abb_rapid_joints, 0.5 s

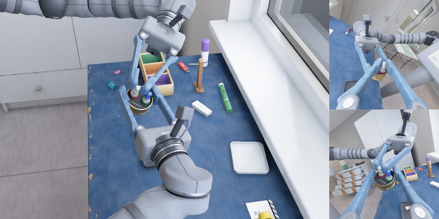R joints 42 23 -42 73 -70 87 -100, 540 15 207, -21 97 8, 95 22 -20, 55. L joints 64 23 -55 62 -86 113 -92, 543 13 235, -47 -83 -29, -83 32 45, 10. Camera 488 -600 713, 13 73 -67, 98 -17 0
T_ROB_R: MoveAbsJ [42.3,23.4,-41.9,73.4,-69.9,87.2,-99.6], vmax, fine, tool0;
T_ROB_R: g_MoveTo 54.9;
T_ROB_L: MoveAbsJ [63.8,23.0,-55.4,62.3,-86.1,112.9,-91.5], vmax, fine, tool0;
T_ROB_L: g_MoveTo 9.6;

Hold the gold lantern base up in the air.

T_ROB_R: MoveAbsJ [42.3,23.5,-41.9,73.7,-70.0,87.0,-99.3], vmax, fine, tool0;
T_ROB_R: g_MoveTo 45.2;
T_ROB_L: MoveAbsJ [61.5,24.2,-52.6,65.2,-84.7,109.3,-90.4], vmax, fine, tool0;
T_ROB_L: g_MoveTo 0.0;
